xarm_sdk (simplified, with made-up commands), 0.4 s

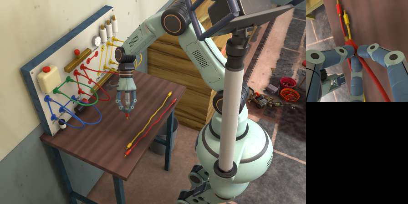R 407 106 962, -27 50 -82, 52 -64 -56, 5, tips 0 -13 145, 9 4 145, -7 4 145. Base. Camera -132 911 1948, 32 -64 -70, -89 -45 1
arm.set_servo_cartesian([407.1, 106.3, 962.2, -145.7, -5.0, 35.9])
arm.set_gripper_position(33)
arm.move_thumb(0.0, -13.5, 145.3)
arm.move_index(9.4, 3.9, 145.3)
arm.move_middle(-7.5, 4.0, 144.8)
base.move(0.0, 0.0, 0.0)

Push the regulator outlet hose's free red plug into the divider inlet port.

arm.set_servo_cartesian([433.6, 81.0, 1031.8, -133.3, -5.9, 10.3])
arm.set_gripper_position(0)
arm.move_thumb(0.0, -11.2, 144.6)
arm.move_index(-3.4, -0.8, 138.5)
arm.move_middle(9.3, 3.0, 135.6)
base.move(0.1, 0.0, 0.0)
